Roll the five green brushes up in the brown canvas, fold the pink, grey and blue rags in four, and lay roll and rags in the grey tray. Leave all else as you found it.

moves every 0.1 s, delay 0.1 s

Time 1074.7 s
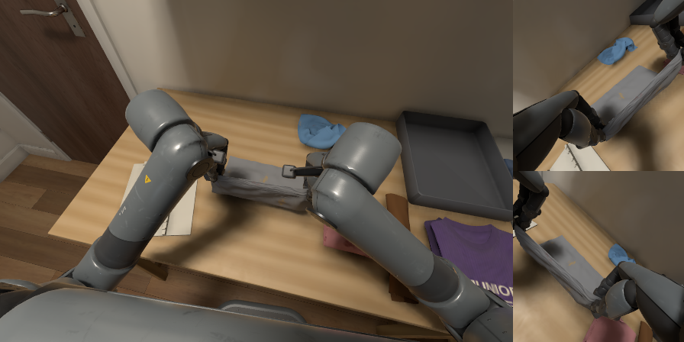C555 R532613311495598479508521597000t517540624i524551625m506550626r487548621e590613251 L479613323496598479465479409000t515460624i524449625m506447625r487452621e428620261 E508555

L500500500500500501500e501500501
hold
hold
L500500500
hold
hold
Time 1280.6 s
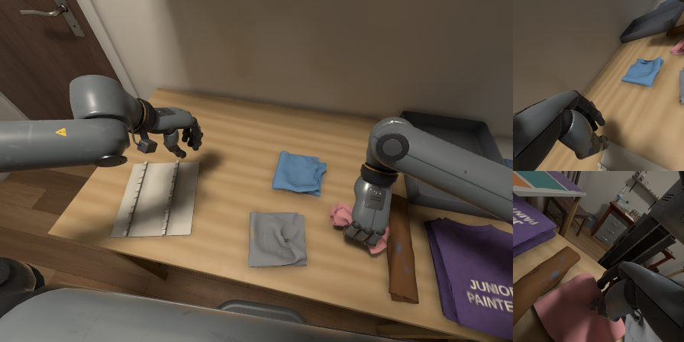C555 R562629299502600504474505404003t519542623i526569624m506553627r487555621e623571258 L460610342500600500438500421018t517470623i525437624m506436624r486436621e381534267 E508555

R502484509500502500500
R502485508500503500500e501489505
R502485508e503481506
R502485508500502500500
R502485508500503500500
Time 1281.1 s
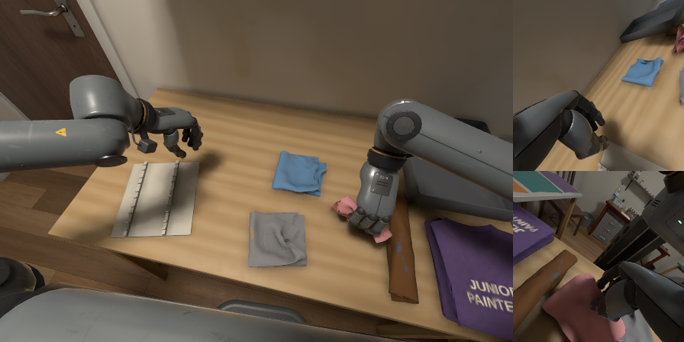C555 R564621304502600505470505405003t519542623i526569624m506553627r487555621e624565261 L460610342500600500438500421018t517470623i525437624m506436624r486436621e381534267 E508555

R503485508
R503485509500502500500
R502485509500503500500
R502485508
R502486507500502500500e500489504
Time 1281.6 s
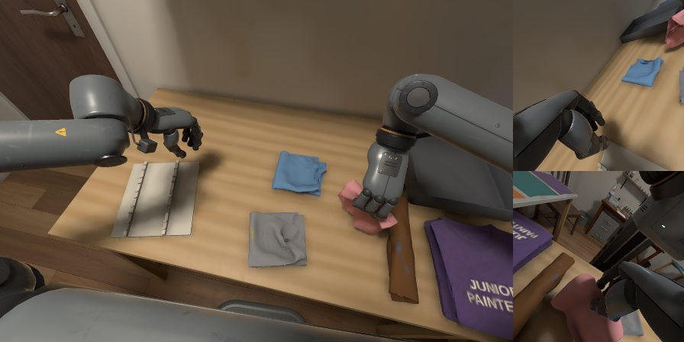C555 R565612308502600504465505406003t519542623i526569624m506553627r487554621e623562263 L460610342500600500438500421018t517470623i525437624m506436624r486436621e381534267 E508555

R501491505e502489501
hold
hold
hold
hold
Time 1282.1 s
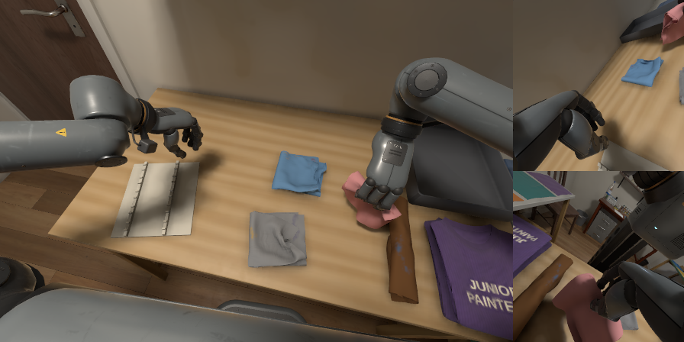C555 R565609310502600504464505407003t519542623i526569624m506553627r487554621e623559264 L460611342500600500438500421018t517470623i525437624m506436624r486436621e381534267 E508555

hold
hold
hold
hold
hold
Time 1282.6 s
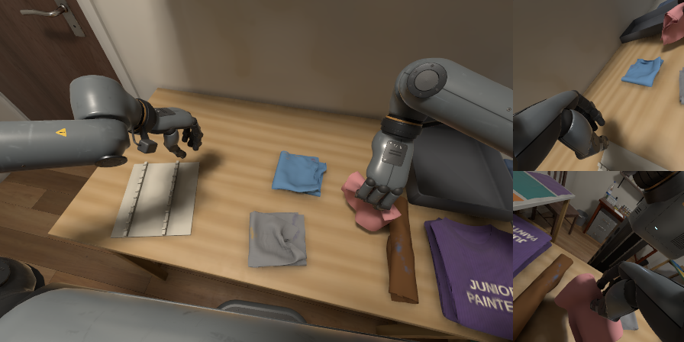C555 R565609310502600504464505407003t519542623i526569624m506553627r487554621e623559264 L460611342500600500438500421018t517470623i525437624m506436624r486436621e381534267 E508555

hold
hold
hold
hold
hold
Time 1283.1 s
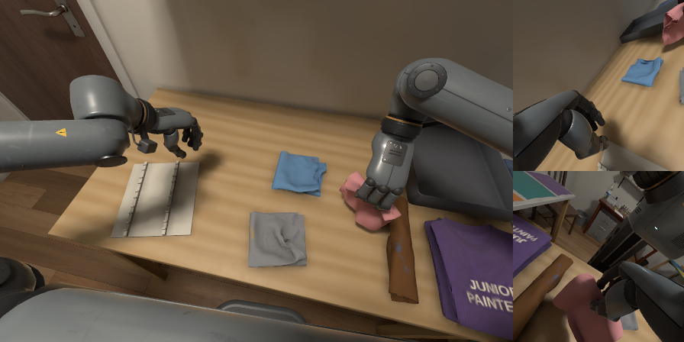C555 R565609310502600504464505407003t519542623i526569624m506553627r487554621e623559264 L460611342500600500438500421018t517470623i525437624m506436624r486436621e381534267 E508555

hold
hold
hold
hold
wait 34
R505496504500508500500
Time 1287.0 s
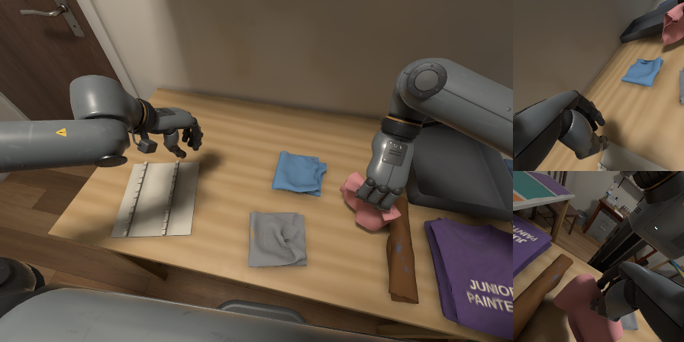C555 R565609310502600504464505407003t519542623i526569624m506553627r487554621e623559264 L460611342500600500438500421018t517470623i525437624m506436624r486436621e381534267 E508555

R510492509500515501500
R513491511499517501500
R513492511499518501500
R512492511499518501500
R512491511500518501500
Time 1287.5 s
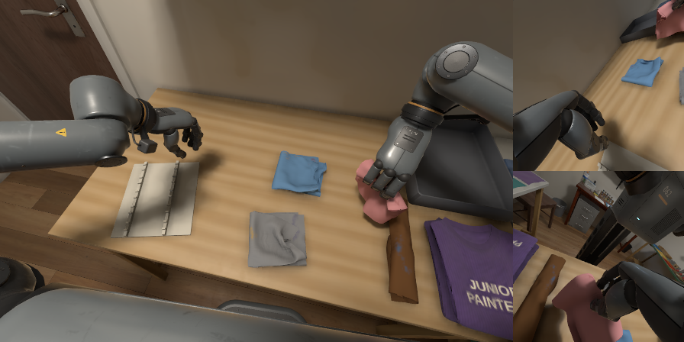C555 R571605316502600502436503423003t519542623i526569624m506553627r487554621e625556260 L460611342500600500438500421018t517470623i525437624m506436624r486436621e381534267 E508555

R512491511500518500500
R512492511499518501500
R512492511499517501500
R512491510500517501500
R512491511500518501500
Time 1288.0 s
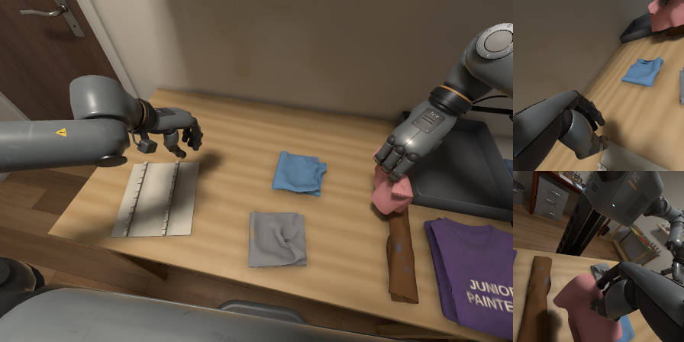C555 R578600322501600501414501449003t519542623i526569624m506553627r487554621e627553255 L460611342500600500438500421018t517470623i525437624m506436624r486436621e381534267 E508555

R513492511499518501500
R515495510500517501500e504491491
R518497511500517500500e504491492
R520498511500517500500
R520498511501517501500
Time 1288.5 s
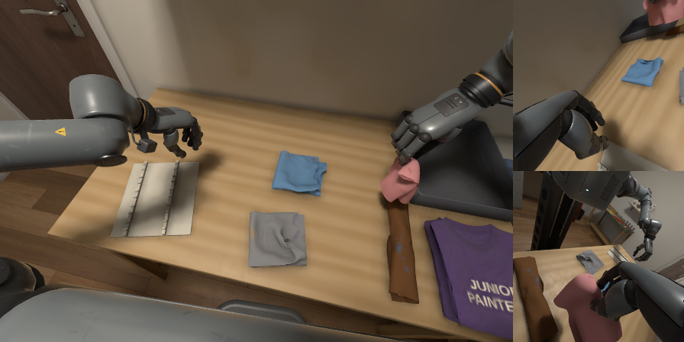C555 R587597328500600500402500480003t519542623i526569624m506553627r487554621e629549251 L460610342500600500438500421018t517470623i525437624m506436624r486436621e381534267 E508555

R519499511501517501500
R520498511501517501500
R519498511501516501500
R520498511500516501500
R519498511500517501500
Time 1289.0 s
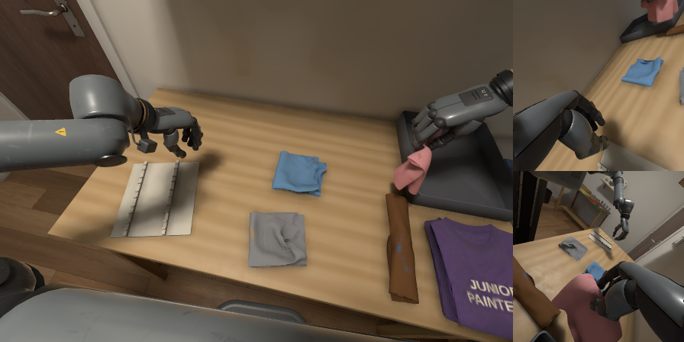C555 R597597334498600501401498512003t519542623i526569624m506553627r487554621e629547247 L460610342500600500438500421018t517470623i525437624m506436624r486436621e381534267 E508555

R520499511501517500500
R520499510501517500500
R520498510501517501500
R519498511501517501500
R519498511500517501500
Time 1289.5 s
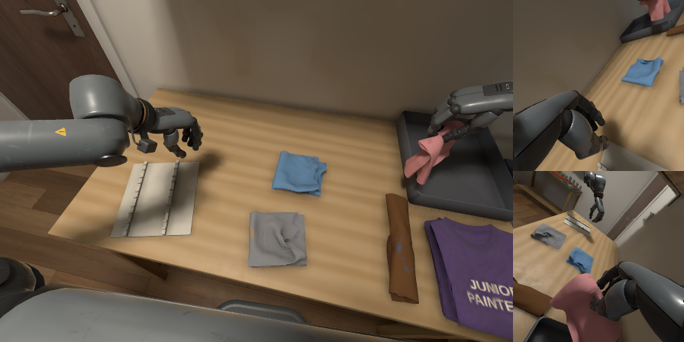C555 R608596341497600503410496544002t519542623i526569624m506553627r487554621e630545244 L460610342500600500438500421018t517470623i525437624m506436624r486436621e381534267 E508555

R519499511500516501500
R519499510501516500500e500493496
R517500509501517500500
R515500509501518500500
R513502509501518500500
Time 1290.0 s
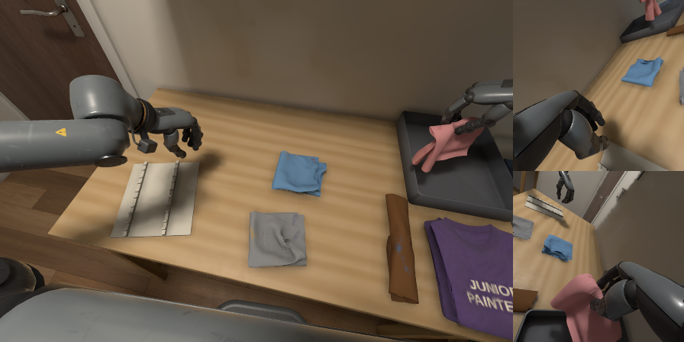C555 R618596346497600504429495570002t519542623i526569624m506553627r487554621e630543242 L460610342500600500438500421018t517470623i525437624m506436624r486436621e381534267 E508555

R514503509502517500500
R514503508502517500500
R514502508501518501500
R514502509501518501500
R514502509501517500500
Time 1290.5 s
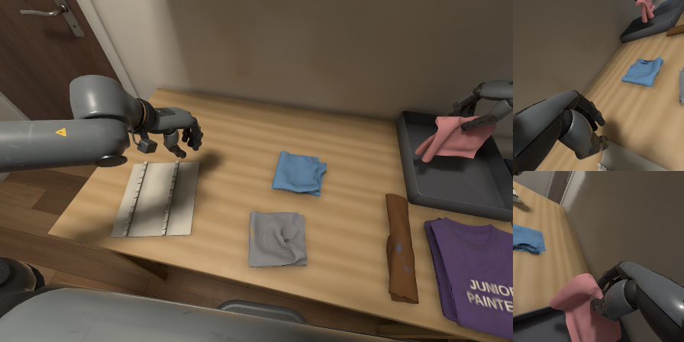C555 R626598351497600506457493590002t519543623i526569624m506553627r487554621e630541240 L460610342500600500438500421018t517470623i525437624m506436624r486436621e381534267 E508555

R513502509501517500500
R513502509501518500500
R513502509502518500500
R512502508502516500500
R508501504501510500500
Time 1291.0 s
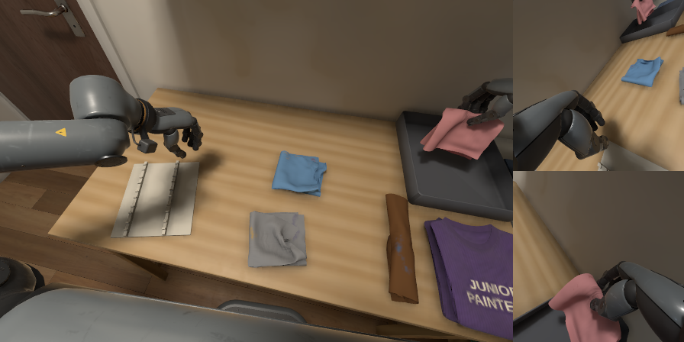C555 R633599356499600509489491599002t519543623i526569624m506553627r487554621e630542240 L460610342500600500438500421018t517470623i525437624m506436624r486436621e381534267 E508555

R503501501
hold
hold
hold
hold
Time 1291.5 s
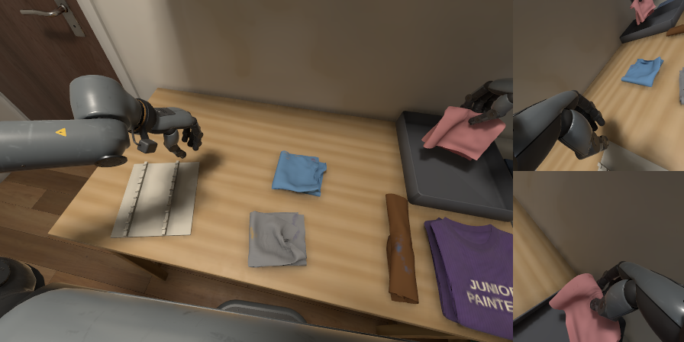C555 R634599357500600509492491599002t519543623i526569624m506553627r487554621e630542240 L460610342500600500438500421018t517470623i525437624m506436624r486436621e381534267 E508555

hold
hold
hold
hold
hold
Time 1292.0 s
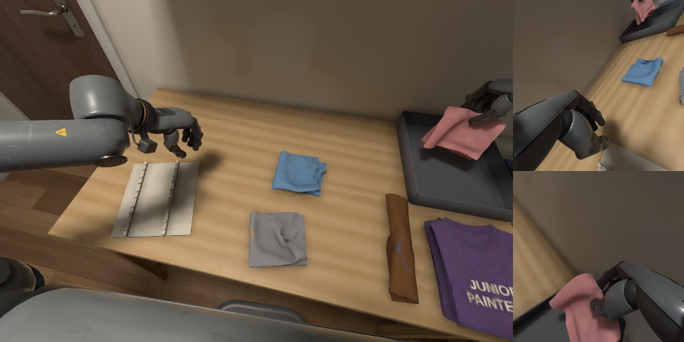C555 R634599357500600509492491599002t519543623i526569624m506553627r487554621e630542240 L460610342500600500438500421018t517470623i525437624m506436624r486436621e381534267 E508555

hold
hold
hold
hold
hold
hold
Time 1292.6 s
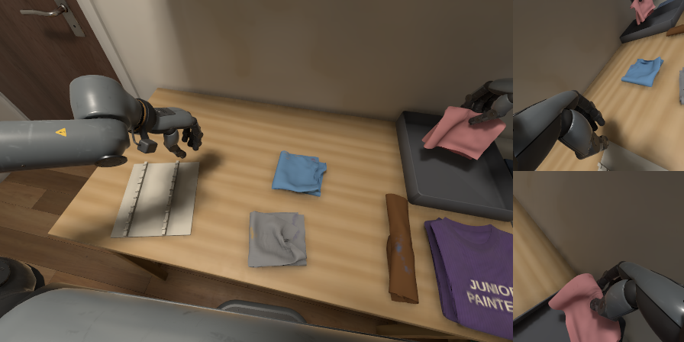C555 R634599357500600509492491599002t519543623i526569624m506553627r487554621e630542240 L460610342500600500438500421018t517470623i525437624m506436624r486436621e381534267 E508555

R502507502500496500500
R504514503499491500500
R505518504499489500500
R506518504500489500500
R505517503500490500500
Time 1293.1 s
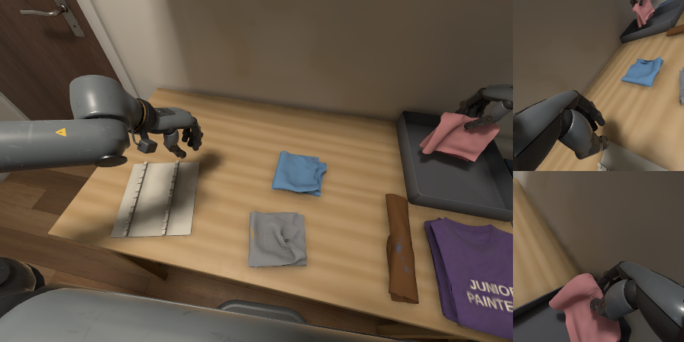C555 R636606358498600508477491597002t519543623i526569624m506553627r487554621e630547244 L460610341500600500438500421018t517470623i525437624m506436624r486436621e381534267 E508555

R505516503500491499500
R503514503500494499500e498509509
R501513502e499503507
R500512501e499504503
R501511501500500500500e499506502
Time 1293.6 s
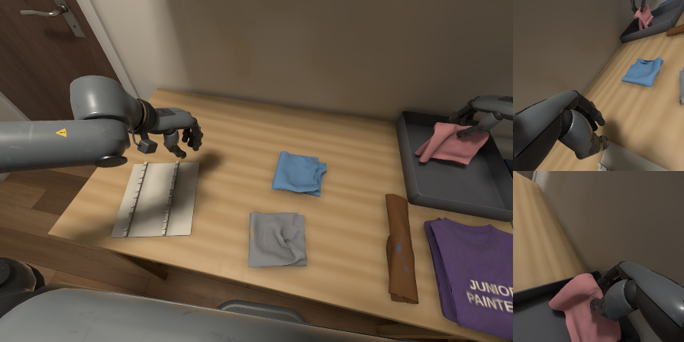C555 R637614360498600508468491594002t519543623i526569624m506553627r487554621e629553248 L460611341500600500438500421018t517470623i525437624m506436624r486436621e381534267 E508555

R501511501500499500500
R500512501
R500512501
R501511501
R501509504
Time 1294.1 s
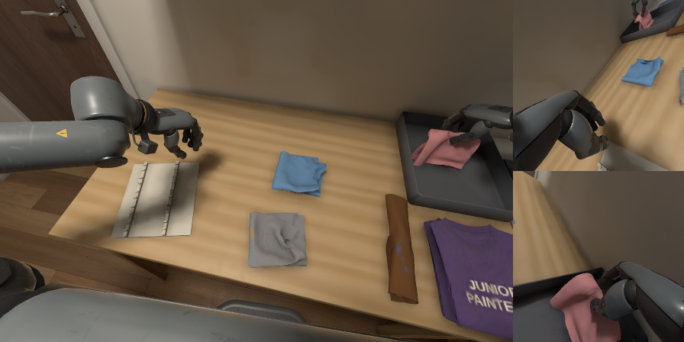C555 R637621360498600508467491594002t519543623i526569624m506553627r487554621e629556250 L460611342500600500438500421018t517470623i525437624m506436624r486436621e381534267 E508555

R501508507
R502506508
R502506508501499500500
R502506508
R502506507
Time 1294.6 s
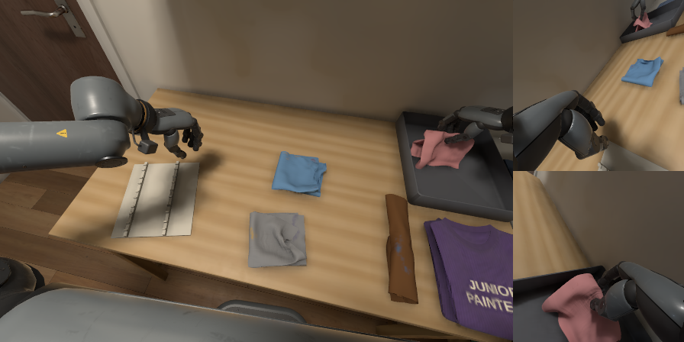C555 R638625365497600509466491594002t519543623i526569624m506553627r487554621e627560255 L460611342500600500438500421018t517470623i525437624m506436624r486436621e381534267 E508555

R502506508
R502506508501501500500
R502506507
R502506506501500500500
R501506506
